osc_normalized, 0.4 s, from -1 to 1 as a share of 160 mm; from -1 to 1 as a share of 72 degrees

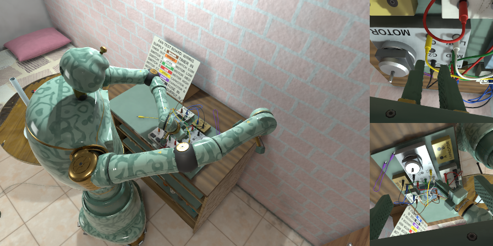R 594 -182 1177, -18 35 -92, -89 -46 0, 110. L 474 43 940, 53 15 -84, -27 96 0, 20. Base. Camera 207 -653 1948, 22 60 -77, 96 -26 7

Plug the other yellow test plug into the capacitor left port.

[0.000, 0.000, 0.000, 0.000, 0.000, 0.000, -1.00, -0.260, 0.411, 0.134, -0.047, 0.274, -0.131, 0.64, 0.000, 0.000, 0.000]
